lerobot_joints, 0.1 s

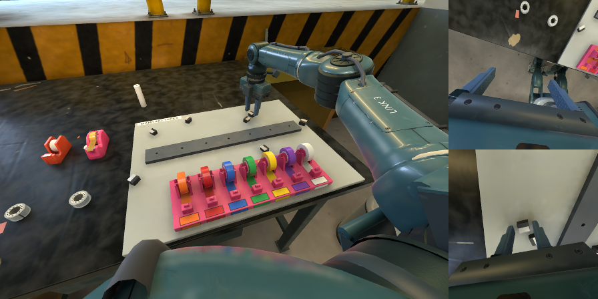R joints 94 30 -107 36 104 -85 -102, 627 -360 43, 0 0 -100, -96 -29 0, 37. L joints 12 127 19 113 -43 100 -150, 289 337 312, 0 0 -100, 0 -100 0, 110. Torso joints 267. Base. Head -22 45. Camera 105 -30 418, 66 -26 -70, -37 -93 0
{"right_j1.pos": 94.0, "right_j2.pos": 29.7, "right_j3.pos": -106.6, "right_j4.pos": 35.8, "right_j5.pos": 104.0, "right_j6.pos": -84.6, "right_j7.pos": -102.1, "right_grip.pos": 34, "left_j1.pos": 11.6, "left_j2.pos": 126.8, "left_j3.pos": 19.1, "left_j4.pos": 113.5, "left_j5.pos": -43.3, "left_j6.pos": 100.1, "left_j7.pos": -149.6, "left_grip.pos": 100, "t1.pos": 266.9, "forward.pos": 0.0, "left.pos": 0.0, "turn_left.pos": 0.0, "pan.pos": -21.8, "tilt.pos": 44.6}

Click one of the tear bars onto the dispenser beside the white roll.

{"right_j1.pos": 93.0, "right_j2.pos": 29.7, "right_j3.pos": -106.4, "right_j4.pos": 35.7, "right_j5.pos": 103.8, "right_j6.pos": -83.7, "right_j7.pos": -102.1, "right_grip.pos": 28, "left_j1.pos": 11.7, "left_j2.pos": 126.8, "left_j3.pos": 19.1, "left_j4.pos": 113.5, "left_j5.pos": -43.3, "left_j6.pos": 100.1, "left_j7.pos": -149.5, "left_grip.pos": 100, "t1.pos": 266.9, "forward.pos": -0.1, "left.pos": -0.1, "turn_left.pos": 0.0, "pan.pos": -21.8, "tilt.pos": 44.6}
